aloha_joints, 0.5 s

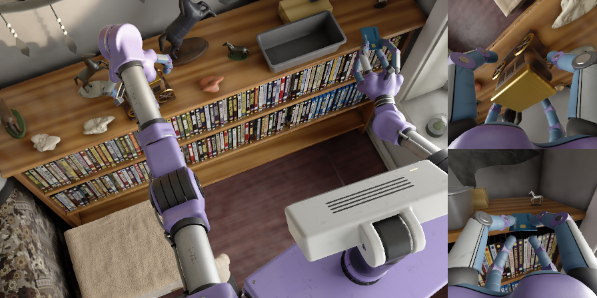R joints -22 35 88 78 43 77, 538 -637 836, 86 -50 0, -36 -61 -71, 50, tips 0 -35 179, 35 0 179, 0 35 179, -35 0 179. L joints 61 -16 38 33 -111 -47, 795 39 948, 14 -10 -98, 11 99 -9, 136, tips 0 78 179, 77 0 179, 0 -78 179, -77 0 179. Camera -8 250 2257, 35 -20 -92, -57 -82 -4
[1.067, -0.274, 0.669, 0.568, -1.940, -0.818, 0.70, 0.000, 0.078, 0.179, 0.077, 0.000, 0.179, 0.000, -0.078, 0.179, -0.077, 0.000, 0.179, -0.386, 0.616, 1.529, 1.363, 0.747, 1.342, 0.26, 0.000, -0.035, 0.179, 0.035, 0.000, 0.179, 0.000, 0.035, 0.179, -0.035, 0.000, 0.179]

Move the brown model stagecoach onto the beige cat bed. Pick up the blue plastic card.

[1.066, -0.275, 0.671, 0.568, -1.940, -0.818, 0.69, 0.000, 0.078, 0.179, 0.077, 0.000, 0.179, 0.000, -0.078, 0.179, -0.077, 0.000, 0.179, -0.429, 0.653, 1.595, 1.429, 0.779, 1.284, 0.26, 0.000, -0.035, 0.178, 0.034, 0.000, 0.179, 0.000, 0.035, 0.179, -0.035, 0.000, 0.179]
